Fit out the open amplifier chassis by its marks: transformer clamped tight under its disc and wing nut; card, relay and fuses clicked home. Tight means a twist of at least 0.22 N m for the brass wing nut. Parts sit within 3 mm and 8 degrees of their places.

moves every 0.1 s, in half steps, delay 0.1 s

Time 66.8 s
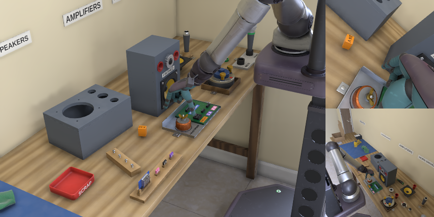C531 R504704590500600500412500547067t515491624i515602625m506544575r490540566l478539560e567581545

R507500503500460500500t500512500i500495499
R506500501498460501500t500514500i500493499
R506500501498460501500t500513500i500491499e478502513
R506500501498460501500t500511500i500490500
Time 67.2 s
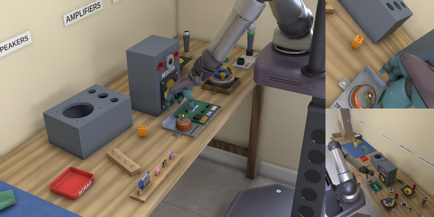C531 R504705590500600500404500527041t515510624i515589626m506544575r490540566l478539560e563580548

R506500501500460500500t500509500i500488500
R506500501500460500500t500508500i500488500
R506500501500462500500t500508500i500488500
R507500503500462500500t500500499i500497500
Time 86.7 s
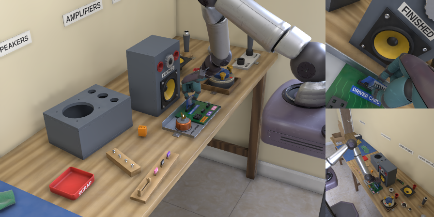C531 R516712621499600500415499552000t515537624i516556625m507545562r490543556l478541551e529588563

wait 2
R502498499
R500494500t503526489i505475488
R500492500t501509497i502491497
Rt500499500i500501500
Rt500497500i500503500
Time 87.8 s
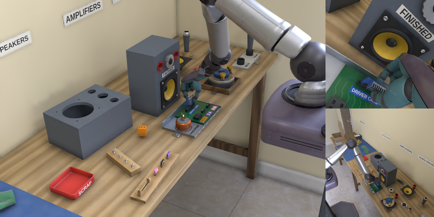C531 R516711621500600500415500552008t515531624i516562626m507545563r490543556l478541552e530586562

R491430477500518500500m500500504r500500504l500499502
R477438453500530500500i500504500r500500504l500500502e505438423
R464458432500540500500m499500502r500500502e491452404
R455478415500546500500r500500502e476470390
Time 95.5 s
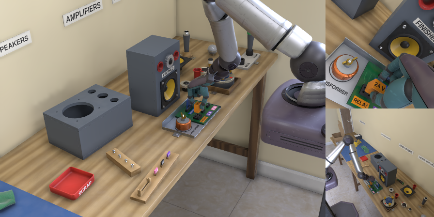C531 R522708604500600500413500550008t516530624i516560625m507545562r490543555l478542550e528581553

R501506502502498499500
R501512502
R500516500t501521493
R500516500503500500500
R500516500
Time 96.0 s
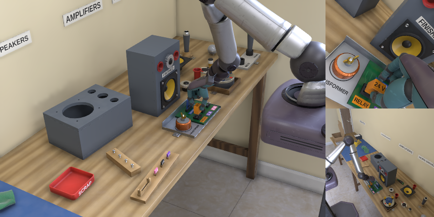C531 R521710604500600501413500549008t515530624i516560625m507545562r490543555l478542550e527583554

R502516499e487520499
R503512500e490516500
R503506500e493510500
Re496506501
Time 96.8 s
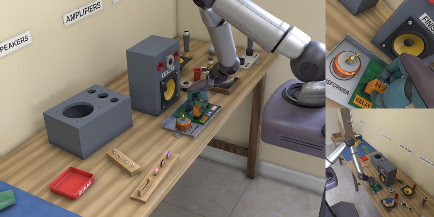C531 R521713604500600502413499549008t515530624i516560625m507545562r490543555l478542550e525586554

R503512498t504534485i505467483
R502516496t501534485
R503518498t503533485
R504520499
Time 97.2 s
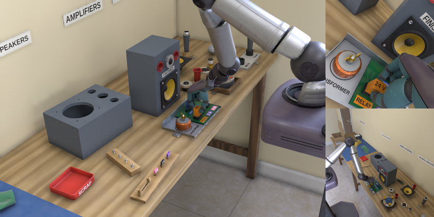C531 R521713604500600502413499549007t515531624i516560625m507545562r490543556l478542551e525587554

R506524498
R506524498
R506526498
hold
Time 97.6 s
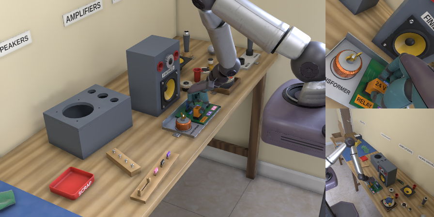C531 R521714604499600502413498549007t515531624i516560625m507545562r490543556l478542551e525588554

hold
R501500502500500500500
R503500500
hold
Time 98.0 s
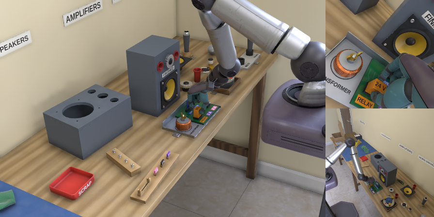C531 R521714604499600502413498549007t515531624i516560625m507545562r490543556l478542551e524588555

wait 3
R503500500499500498500
R503496500t503526490i505474488
Rt501509498i502491497
R503496500t500499500i500501500
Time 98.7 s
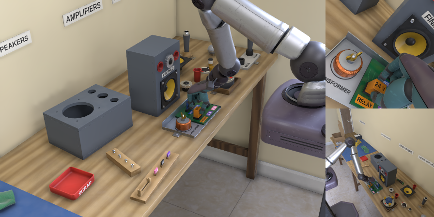C531 R521714604500600502413499549007t515531624i516560625m507545562r490543556l478542551e525587555

Rt500497500i499503500
R502494499t500495500i499505500
R502480499t500492500i500510500m500499505r500498504l501498503
R500462497t500505500i500499500m500498512r500497510l501497508
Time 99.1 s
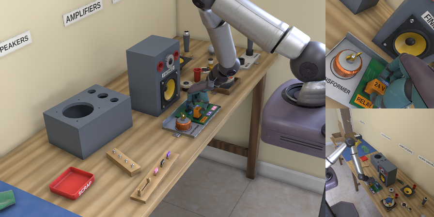C531 R521714604500600501413499549014t515526624i515564625m507545562r490543556l478542551e525586554

R495438482t501515497i502486496m500498510r500497509l501497507
R486424463t500505500i500495500m500500507r500499506l501499505
R472434429t500501500i500499500e525428421
R459456400t500508498i501492498m500500499r500500499l500500499e511446404
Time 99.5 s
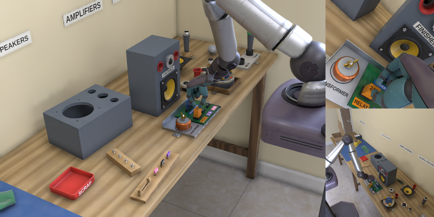C531 R520706602500600502413499549001t516535623i516558624m507543573r490540565l479539559e529578550

R450478381497500500500t500501501i500500501m499500500r500500501l500500501e500464395
R447490373t500508498i501491497m500500499r500500499l500500499
R446498372t499495501i499505501m500500501r500500501l500500501
R448500370t499497501i499504501m500500501
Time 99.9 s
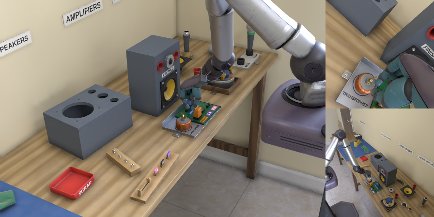C531 R512700581500600501413500550000t515537623i516555624m506544573r490540565l479539559e530570529

R448500370t500495502
R448500370e510496378
R448502370e514502378
R450508376498502501500e515508382
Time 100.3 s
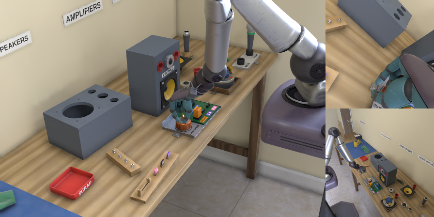C531 R502700560500600501413500550004t515533625i516560625m506544574r490540566l478539560e532569510

R459516397e509520401
R470524423
R483522455
R492512479
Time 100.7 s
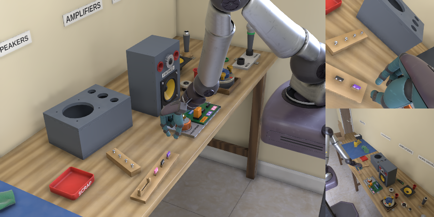C531 R496703543500600500414500550004t515533625i516560625m506544574r490540566l478539560e532572496

hold
hold
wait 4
R502500503
hold
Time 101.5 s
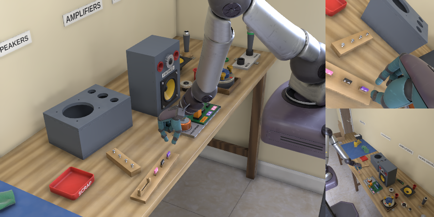C531 R495704542500600500414500550004t515533625i516560625m506544574r490540566l478539560e532573495

hold
R503498500
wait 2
R497520500500498500500
R493542497
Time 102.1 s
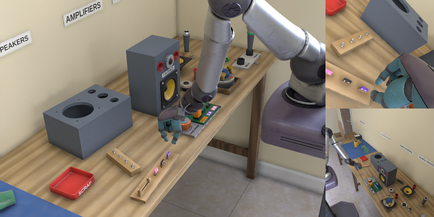C531 R495704542500600500414500550004t515533625i516560625m506544574r490540566l478539560e532573495

R493558497
R493558497
R499548498
R500534500t500506500i501495500
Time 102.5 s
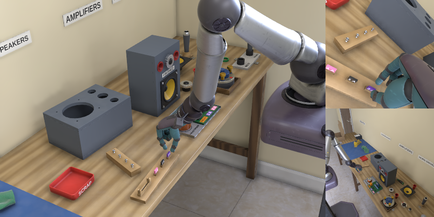C531 R493714541500600500413500550004t515533625i516560625m506544574r490540566l478539560e525583493

R503520500t500505499i500496499m500500499
Rt500505500i501496500m499500500
Rt500504499i500496499m500500499
Rt500508498i501492498m500500497r500500498l501501498
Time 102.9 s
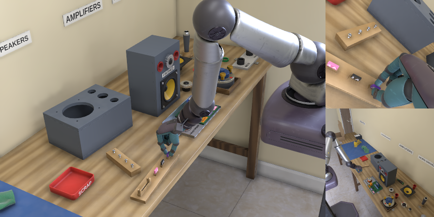C531 R493716541500600500413500549000t515537624i516556625m506544574r490540566l478539560e523586493

Rt501512495i502489495r500500497
Rm500500497l501501497
Rt501512496i502489496m500500497r500500497
Rm500500497r500500497l500500498
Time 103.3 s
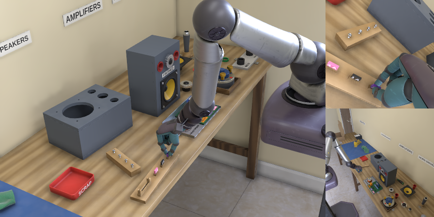C531 R493717541500600500413500550000t515540623i517555624m506544570r490540563l479540557e523586493

R503492500m500500497l500500498
R503478500m500500497r500500497l500500498
R503454505
R508428511t502511496m500500497r500501497l500501498e545430515
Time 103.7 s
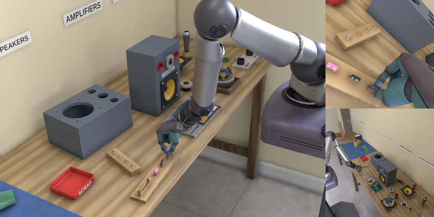C531 R493715541500600500413500550000t515540624i517555625m506544567r490540560l479540554e524585493

R520418535500502500500
R536426568501502502500m500500497r500501498l500501498
R550446599501504502500
R557470616501504502500
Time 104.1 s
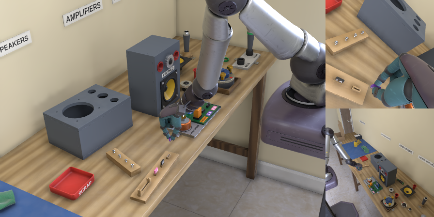C531 R496703548499600500414499550000t515540624i517554625m506544564r490541557l478541552e531573499

R562486623501504502500m500501499r499501499l500501499e487492607
R563496624501504502500e483506608
R563498624502504503500e486512608
R564498626502506503500r500501499e492514611
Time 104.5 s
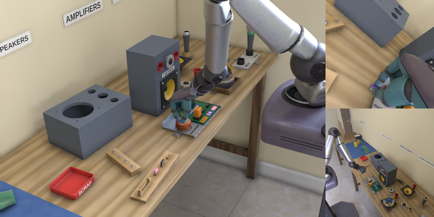C531 R506700568498600501415498552000t515540624i517554625m506545563r490542556l478542551e530570516

R564498626e498516612
R564498626500504503500e504518610
R564500626500504503500
R564502626502506503500
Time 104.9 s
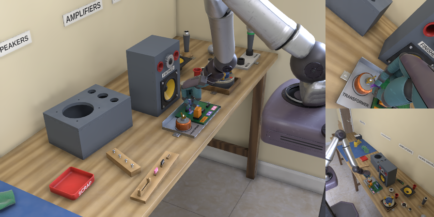C531 R517700592497600502416496555000t515540624i517554625m506545563r490543556l478542551e529573539

R562514623
R559534615502506503500
R548552593
R531564559e482576569
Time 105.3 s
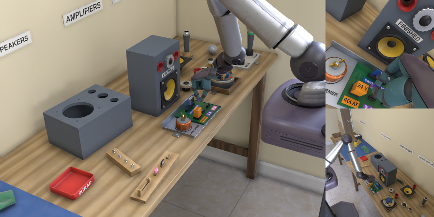C531 R525703609495600503418495557000t515540624i517555625m506545563r490543556l478542551e530578552

R517556527501502502500
R506536508
hold
hold
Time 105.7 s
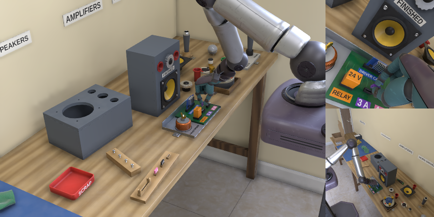C531 R528712615495600503418494558000t515540624i517554625m506545563r490543556l478542551e528589562

hold
R502498499
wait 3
R502498499
hold
hold
R500504497501500502500
R502510496502502503500
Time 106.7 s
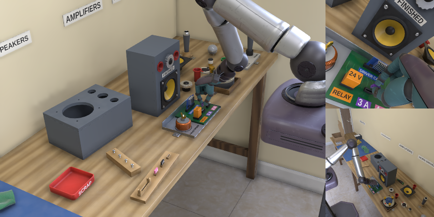C531 R528712615495600503419494558000t515540624i517554625m506545563r490543556l478542551e528589561

R503514498502502503500
R503514498
R503512500
R502510499
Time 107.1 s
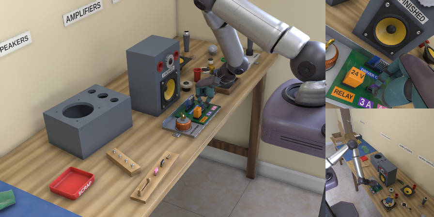C531 R528714614493600504419492558000t515540624i517554625m506545563r490543556l478542551e527591562

R502510499
R502508499
hold
R502504499
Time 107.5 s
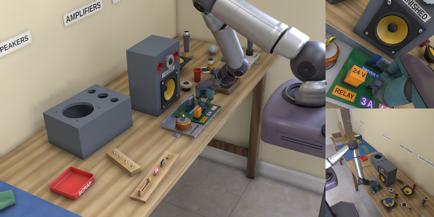C531 R528715615493600505419492558000t515540624i517555625m506545563r490543556l478542551e526592563

hold
hold
R503504498502500499500t503518493i503482492m500500501r500500501l501499500
R502506496506500498500t504526488i505474486
